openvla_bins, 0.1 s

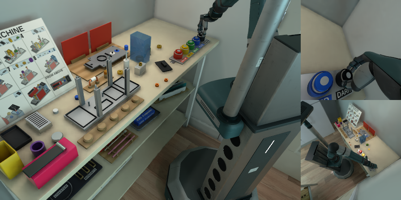R 314 -409 1362, -7 73 68, -15 -68 72, 35, tips 15 21 124, 24 70 125, 7 71 125. Base. Camera 1471, 7 -74 -66

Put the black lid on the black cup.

128 128 128 128 128 128 109 128 128 128 128 130 128 128 129 128 128 128 128
